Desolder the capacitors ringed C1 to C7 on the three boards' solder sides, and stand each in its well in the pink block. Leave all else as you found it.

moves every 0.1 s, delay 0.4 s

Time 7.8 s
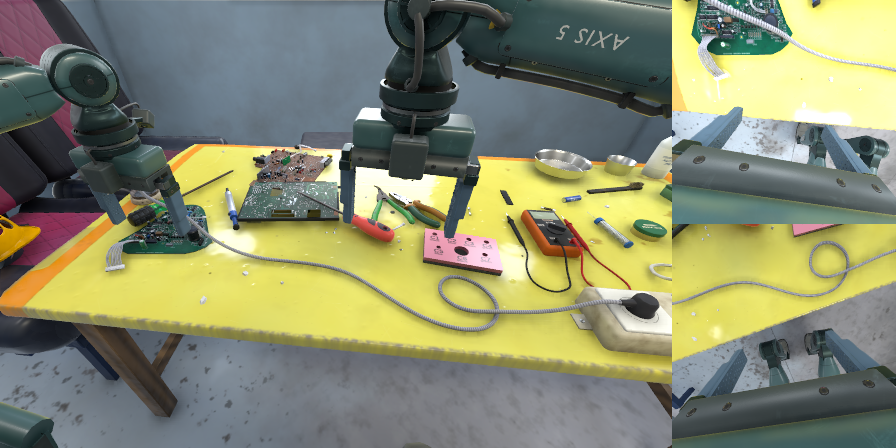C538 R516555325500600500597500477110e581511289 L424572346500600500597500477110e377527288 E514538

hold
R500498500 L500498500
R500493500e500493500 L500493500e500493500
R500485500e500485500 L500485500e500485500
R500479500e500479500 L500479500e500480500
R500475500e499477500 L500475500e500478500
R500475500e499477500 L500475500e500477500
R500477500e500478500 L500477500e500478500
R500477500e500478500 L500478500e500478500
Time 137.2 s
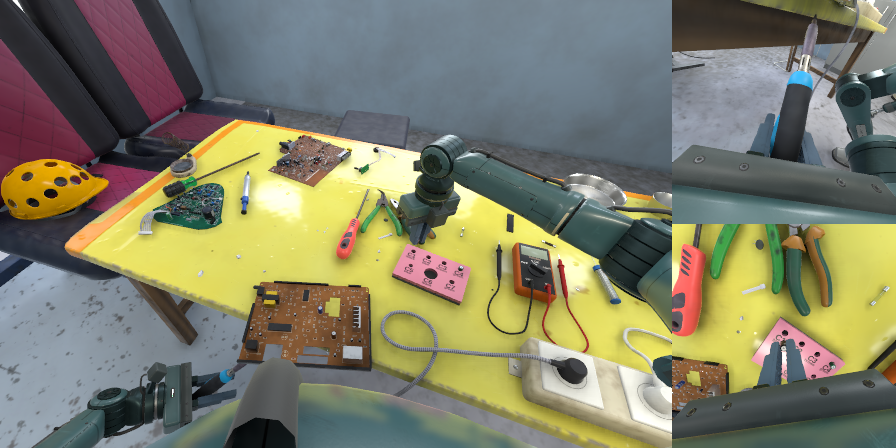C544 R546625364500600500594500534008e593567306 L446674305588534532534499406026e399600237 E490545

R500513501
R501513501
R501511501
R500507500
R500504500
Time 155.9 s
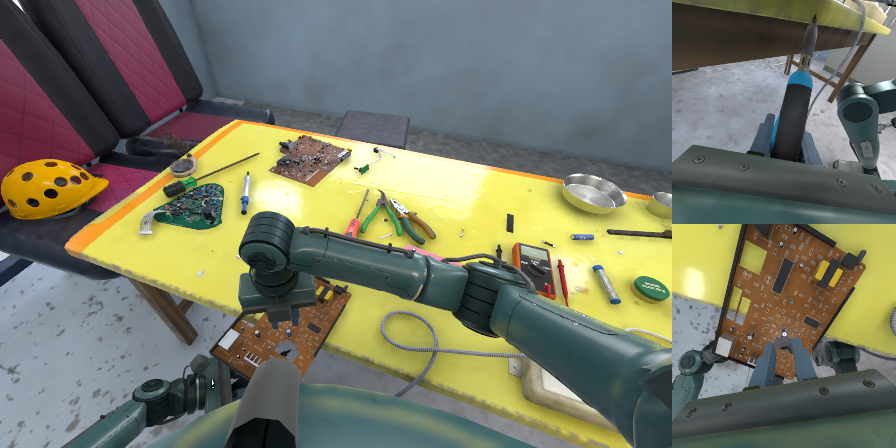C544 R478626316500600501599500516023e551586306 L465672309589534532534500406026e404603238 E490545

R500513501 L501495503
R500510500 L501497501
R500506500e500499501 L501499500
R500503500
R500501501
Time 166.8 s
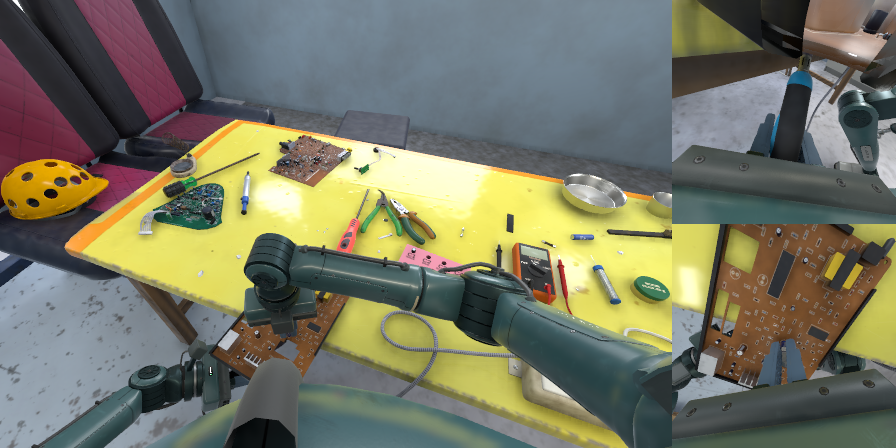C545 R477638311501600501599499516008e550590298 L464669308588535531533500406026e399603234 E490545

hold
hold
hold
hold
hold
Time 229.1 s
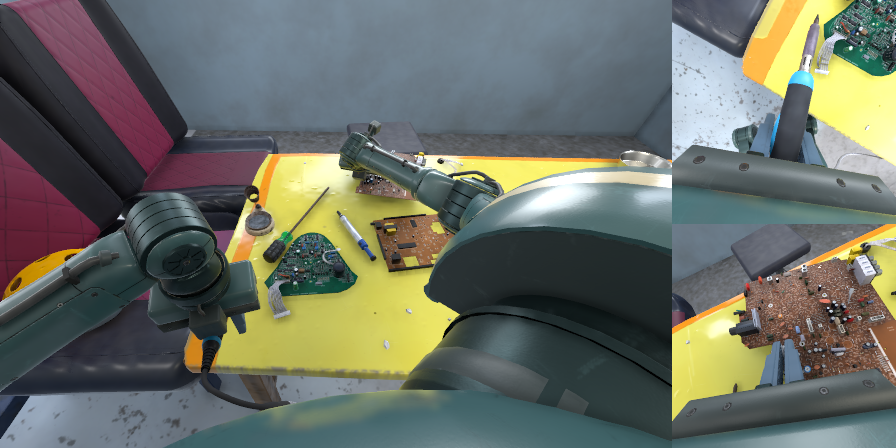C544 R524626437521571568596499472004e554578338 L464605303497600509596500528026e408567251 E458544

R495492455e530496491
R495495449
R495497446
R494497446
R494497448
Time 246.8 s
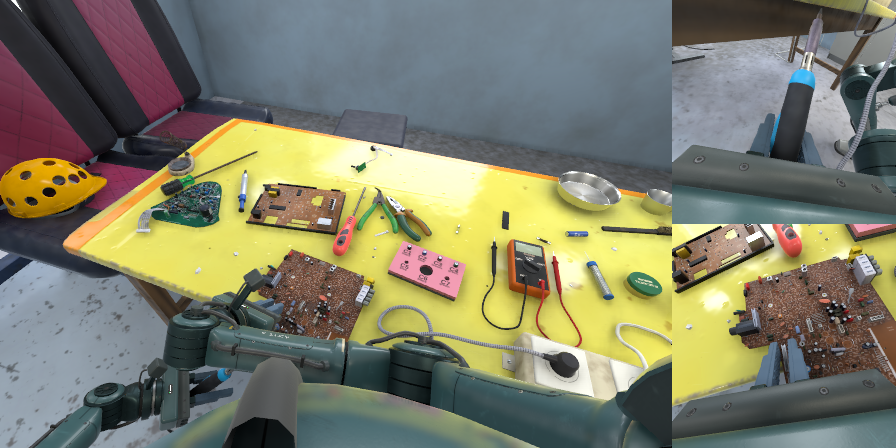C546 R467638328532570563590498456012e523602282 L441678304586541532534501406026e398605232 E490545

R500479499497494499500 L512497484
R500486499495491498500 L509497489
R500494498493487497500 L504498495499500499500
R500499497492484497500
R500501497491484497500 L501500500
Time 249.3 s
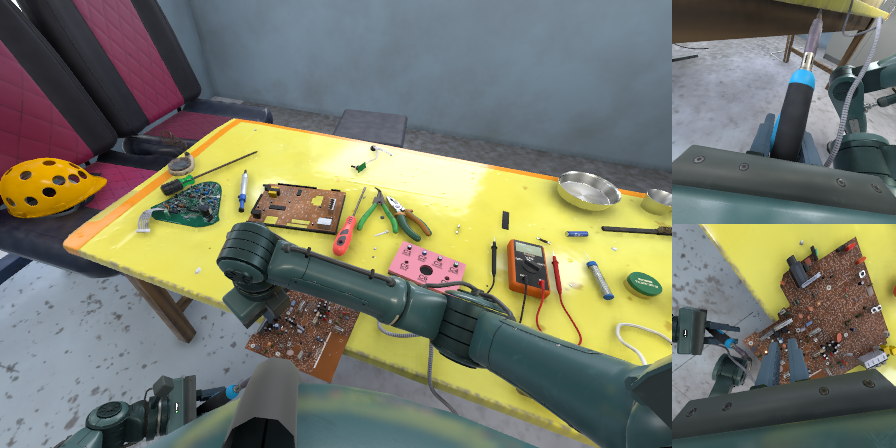C546 R469629319499599516565489575012e540596297 L447677296586541531534500406026e397605222 E490545

R501500498496494498500
R500500499498497499500
R500500499e501497503
hold
hold
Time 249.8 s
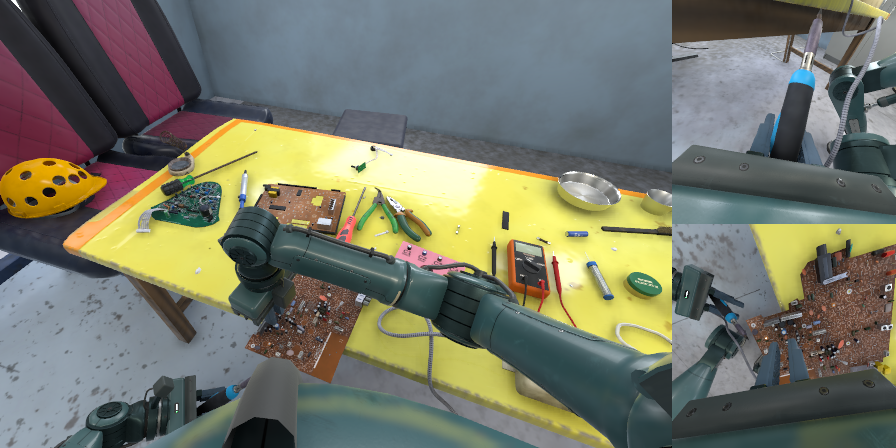C546 R470629317501600501543498590012e540591302 L447677296586541531534500406026e397605222 E490545

hold
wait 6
R500503501 L501499506
R500507501 L503499514
R501513501499500500500 L505498525
R501516501 L507498532
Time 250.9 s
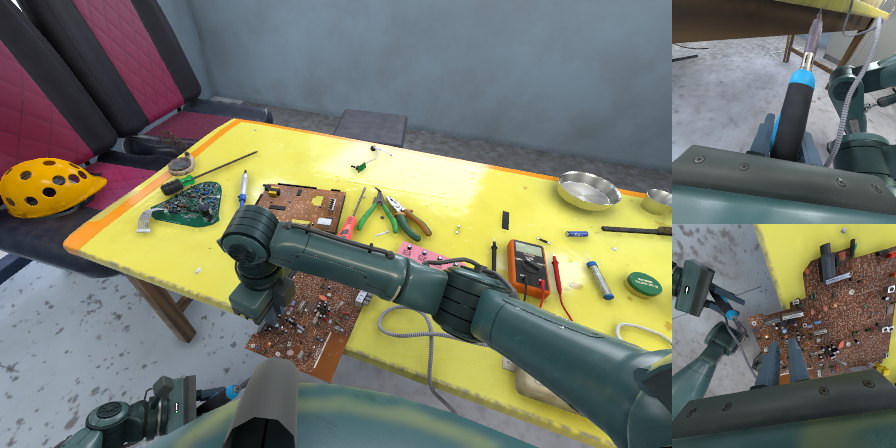C546 R470629316501600501543499590012e541591303 L447677296586541531534500406026e397605222 E490545

R501516501 L508496533501499500500
R501513500 L508495530
R500509500 L506495521e503499517
R500505500500499501500 L505495511
L503496504
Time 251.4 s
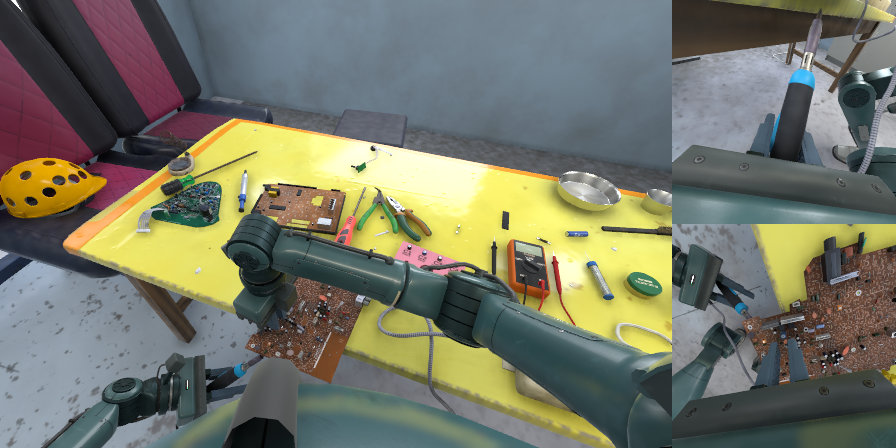C546 R470635317501600500543500590012e542592301 L450676309586540531534500406026e401607233 E490545

R500500500500500500500 L503497501
hold
hold
hold
R500501499
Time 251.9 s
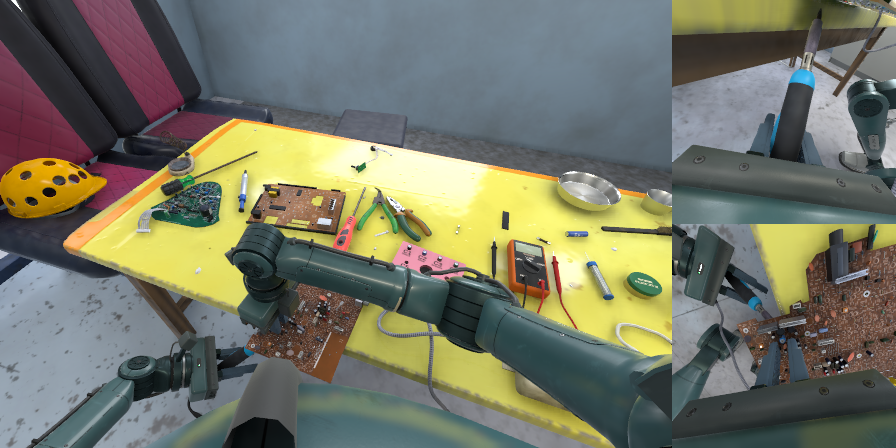C546 R470638317501600500542500591012e542593300 L453674315586541532534501406026e402606238 E490545

R500502499
R500503499
R500504500
R500504500
R500503500
R500502500
hold
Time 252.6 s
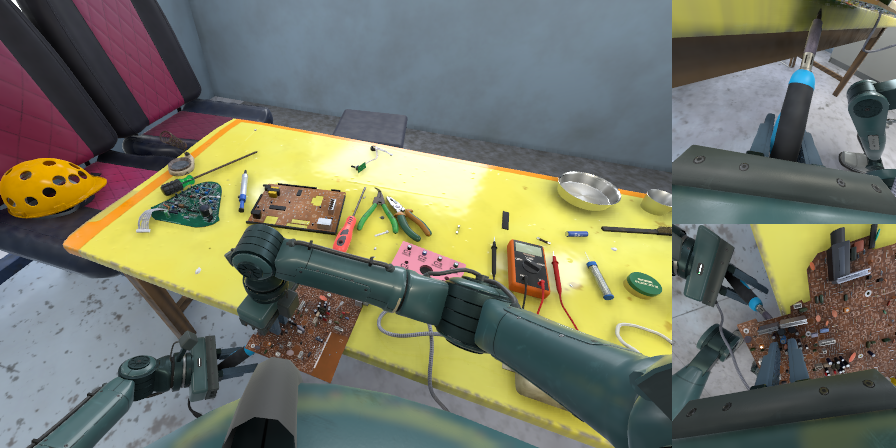C546 R470639317501600500542500591012e542593300 L453674315586541532534501406026e402606237 E490545

hold
hold
R500500500500500500487
hold
hold
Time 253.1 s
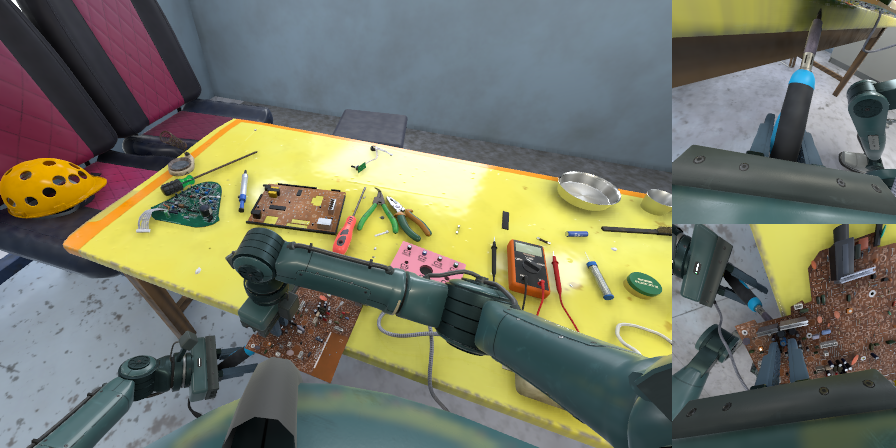C546 R470640317501600500542500591012e542594300 L453674315586541532534501406026e402606237 E490545

hold
hold
R500498500
R500497500
hold
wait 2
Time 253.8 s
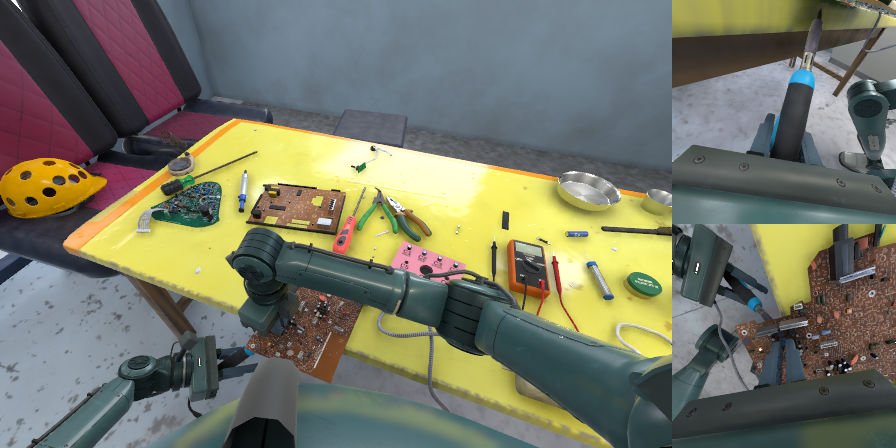C546 R470640317501600500542500591007e542594300 L453674315586541532534501406026e402606237 E490545

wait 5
L500499500
hold
L499499500
hold
hold
L500499500
hold
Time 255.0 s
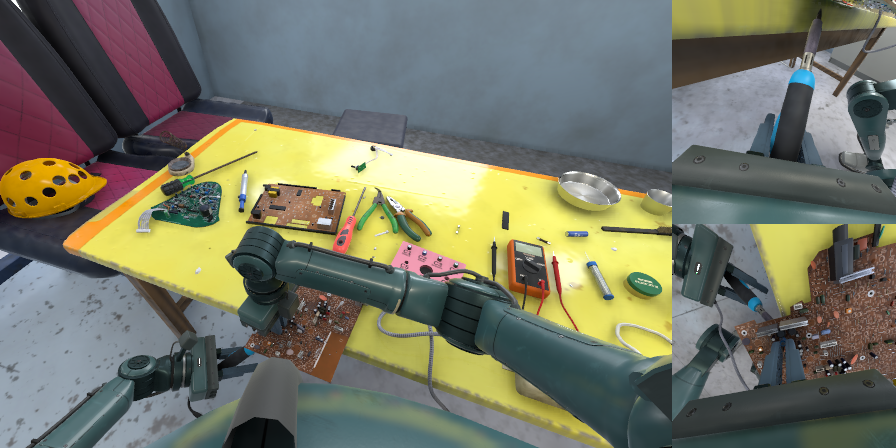C546 R470639317501600500542500591007e542593300 L453673315586541532534501406026e402606237 E490545

L500499500
hold
L500499500
hold
L500499500
hold
L500499500
L500499500
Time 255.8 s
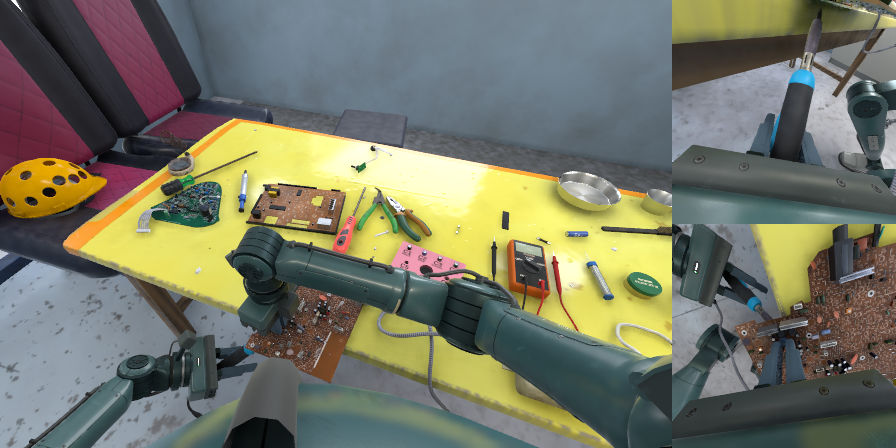C546 R470639317501600500542500591007e542594300 L453673315586541532534501406026e401606237 E490545

L500499500
L500499500
L500499500
L500499500
L500499500
L500499500
L500499500
L500498500
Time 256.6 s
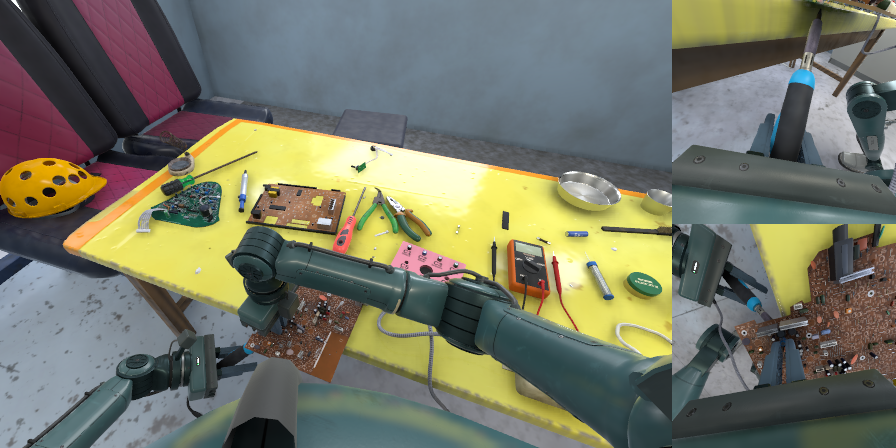C546 R470639317501600500542500591007e542594300 L453672315586541532534501406026e401606237 E490545

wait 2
L501499500
hold
L500499500
hold
L500499500
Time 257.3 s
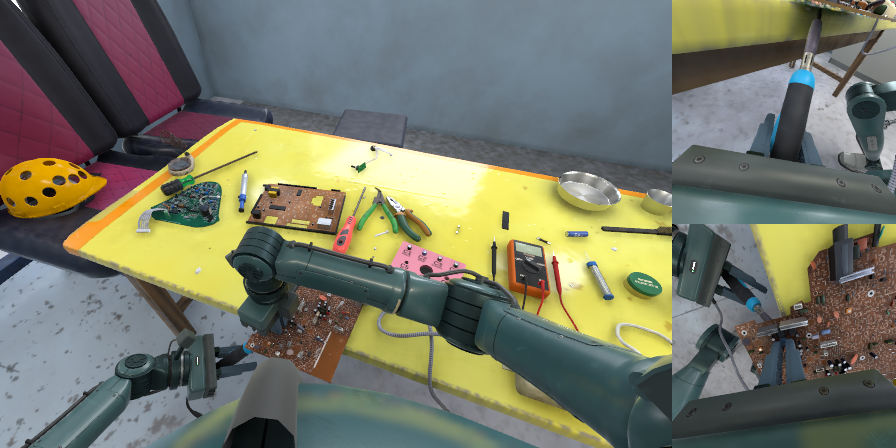C546 R470639317501600500542500591007e542594300 L452671315586541532534501406026e400606236 E490545

hold
L500499500
hold
L500499500
L500498499
hold
L500499500
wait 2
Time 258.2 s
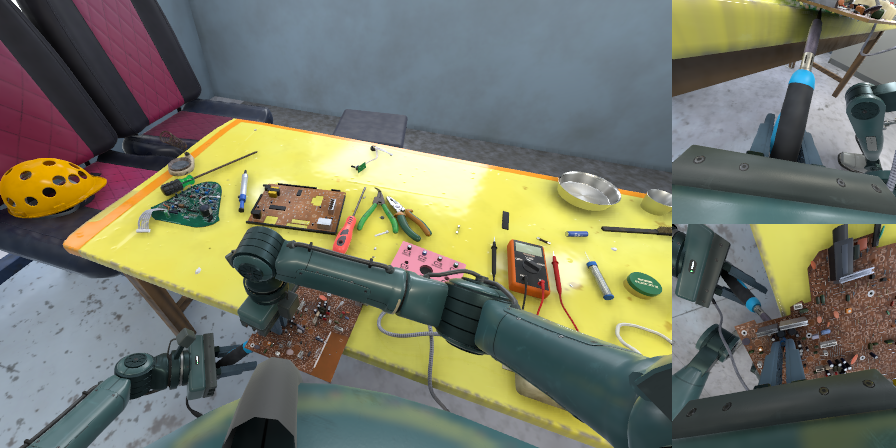C546 R470639317501600500542500591007e542594300 L453671315586541532534501406026e400606236 E490545

L501498500
hold
R500500500 L500501500
L499501500
hold
hold
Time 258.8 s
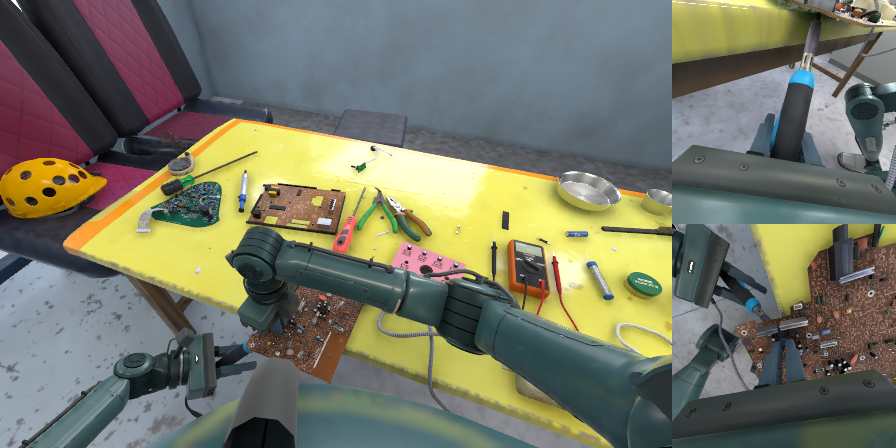C546 R470639317501600500542500591007e542593300 L453670315586541532534501406026e399605236 E490545

hold
hold
hold
hold
hold
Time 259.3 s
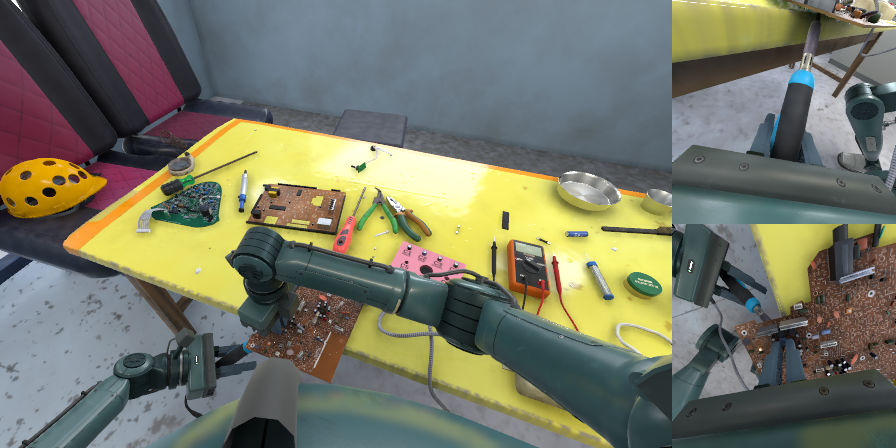C546 R470640317501600500542500591007e542594300 L452670315586541532534501406026e400605236 E490545

hold
hold
hold
hold
hold
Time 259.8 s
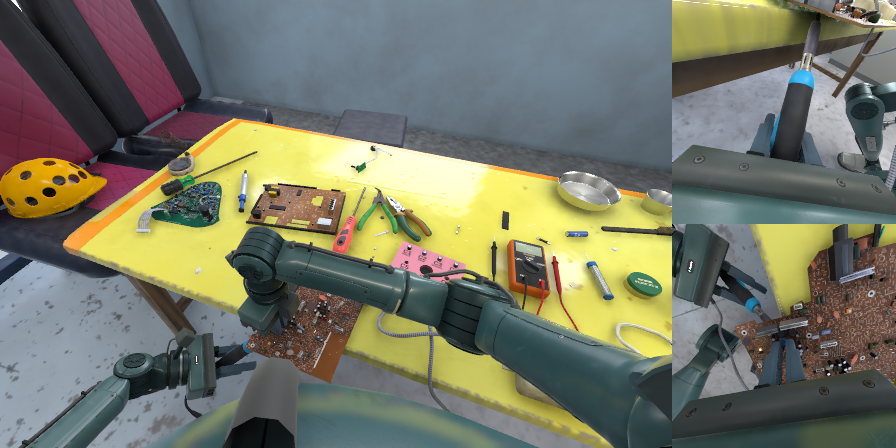C546 R470640317501600500542500591007e542594300 L452670315586541532534501406026e400605236 E490545

hold
hold
hold
hold
hold
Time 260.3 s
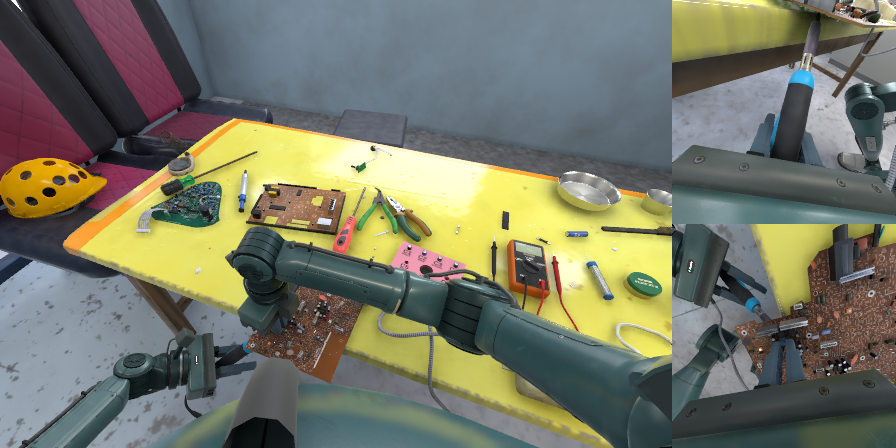C546 R470640317501600500542500591007e542594300 L452670315586541532534501406026e400605236 E490545

hold
hold
hold
hold
hold
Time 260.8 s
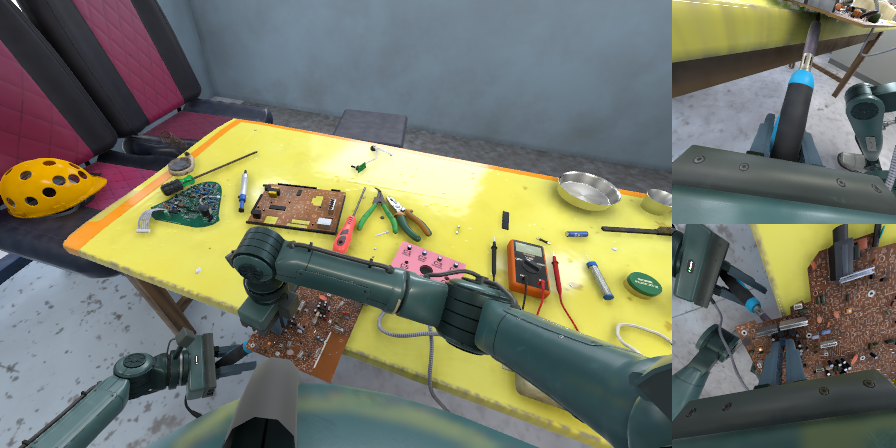C546 R470640317501600500542500591007e542594300 L452670315586541532534501406026e400605236 E490545

hold
hold
hold
hold
hold
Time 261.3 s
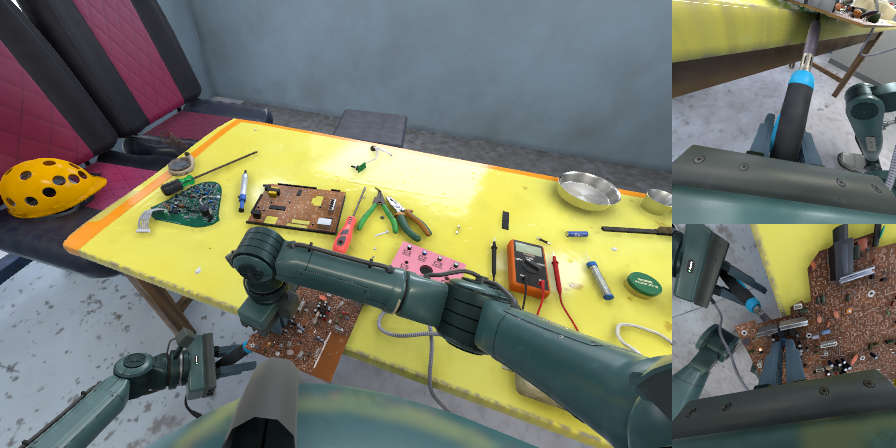C546 R470640317501600500542500591007e542594300 L452670315586541532534501406026e400605236 E490545

hold
hold
hold
hold
L500499500
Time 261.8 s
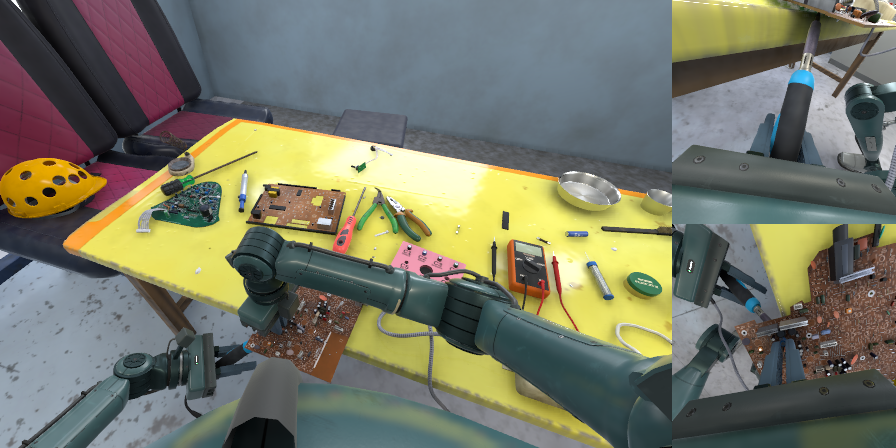C546 R470640317501600500542500591007e542594300 L452670315586541532534501406026e400605236 E490545

hold
hold
hold
hold
hold
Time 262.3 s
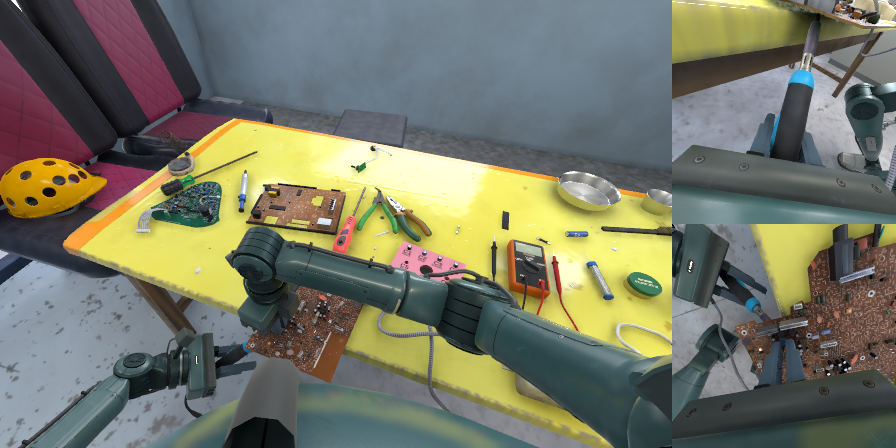C546 R470640317501600500542500591007e542594300 L452670315586541532534501406026e399605236 E490545

hold
hold
hold
hold
hold
